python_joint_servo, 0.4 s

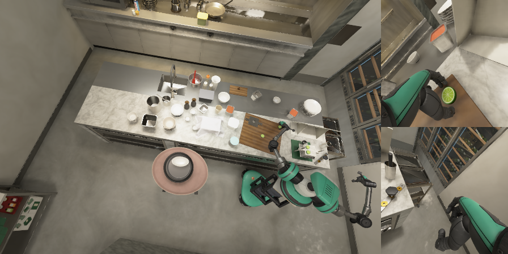R joints 96 78 -70 114 70 -93 54, 456 -363 319, -1 0 -100, 92 -39 -1, 26, tips 16 18 107, 16 76 107, 6 43 75, -10 40 66, -21 39 59. L joints 57 48 -55 60 50 -53 28, 633 436 32, -1 1 -100, -96 -28 0, 58, tips 15 -10 125, 24 -83 125, 6 -83 125, -10 -40 66, -21 -39 60. Torso joints 372. Base. Camera -822 833 1925, 30 22 -93, 69 -73 5
right.servo_j([1.679, 1.365, -1.215, 1.995, 1.226, -1.616, 0.951])
right.gripper.move(0.026)
right.move_thumb(0.016, 0.018, 0.107)
right.move_index(0.016, 0.076, 0.107)
right.move_middle(0.006, 0.043, 0.075)
right.move_ring(-0.010, 0.040, 0.066)
right.move_little(-0.021, 0.039, 0.059)
left.servo_j([0.998, 0.842, -0.952, 1.045, 0.872, -0.919, 0.487])
left.gripper.move(0.058)
left.move_thumb(0.015, -0.010, 0.125)
left.move_index(0.024, -0.083, 0.125)
left.move_middle(0.006, -0.083, 0.125)
left.move_ring(-0.010, -0.040, 0.066)
left.move_little(-0.021, -0.039, 0.060)
torso.move(0.372)
base.move(0.000, 0.000, 0.000)

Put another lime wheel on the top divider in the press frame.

right.move_middle(0.006, 0.043, 0.074)
left.servo_j([0.989, 0.835, -0.953, 1.034, 0.866, -0.904, 0.488])
left.move_middle(0.006, -0.083, 0.126)
base.move(0.000, 0.000, -0.001)
